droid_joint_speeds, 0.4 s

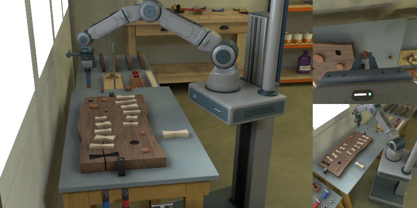R joints 41 57 5 63 -5 61 -19, 577 -413 100, 0 0 -100, -28 -96 0, 21. Torso joints 575. Base. Camera 1081 1448 723, -40 -84 -36, -90 43 0

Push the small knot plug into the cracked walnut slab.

[-0.26, -0.17, -0.01, 0.37, 0.01, -0.20, 0.27, 0.99, 0.000, 0.000, 0.000, 0.000]
